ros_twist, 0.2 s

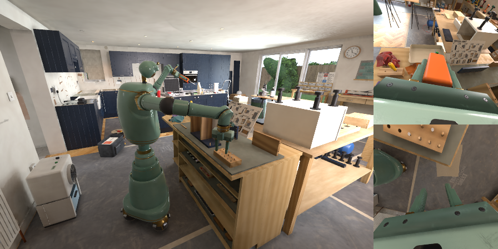R 480 -571 1010, 0 0 -100, 72 -70 0, 46. L 467 490 1358, 87 0 -49, -2 -100 -2, 42. Base. Camera 139 -1303 1431, 18 93 -32, 98 -19 -1

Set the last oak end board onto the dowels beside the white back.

right_twist: {linear: {x: 0.000, y: 0.000, z: 0.000}, angular: {x: 0.00, y: 0.00, z: 0.00}}
right_gripper: {position: 0.046}
left_twist: {linear: {x: 0.000, y: 0.000, z: 0.000}, angular: {x: 0.00, y: 0.00, z: 0.00}}
left_gripper: {position: 0.032}
cmd_vel: {linear: {x: -0.006, y: -0.038}, angular: {z: 0.07}}
